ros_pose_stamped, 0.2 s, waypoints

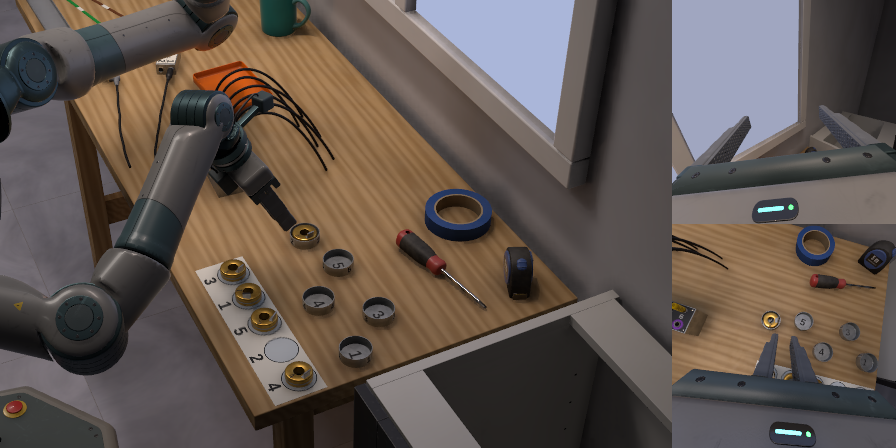R 515 314 924, 22 41 -89, 88 -48 0, 22. L 497 532 1260, 98 19 -7, 20 -97 11, 128. Camera 1247 -839 2016, -37 68 -63, 88 48 0
right_pose: {position: {x: 0.5152, y: 0.3141, z: 0.9242}, orientation: {x: -0.835, y: -0.496, z: -0.204, w: 0.121}}
right_gripper: {position: 0.0225}
left_pose: {position: {x: 0.4971, y: 0.5321, z: 1.2601}, orientation: {x: -0.724, y: -0.110, z: -0.680, w: 0.030}}
left_gripper: {position: 0.1280}

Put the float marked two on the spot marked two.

right_pose: {position: {x: 0.5108, y: 0.3350, z: 0.9100}, orientation: {x: -0.837, y: -0.493, z: -0.204, w: 0.122}}
left_pose: {position: {x: 0.4972, y: 0.5321, z: 1.2602}, orientation: {x: -0.724, y: -0.109, z: -0.681, w: 0.030}}
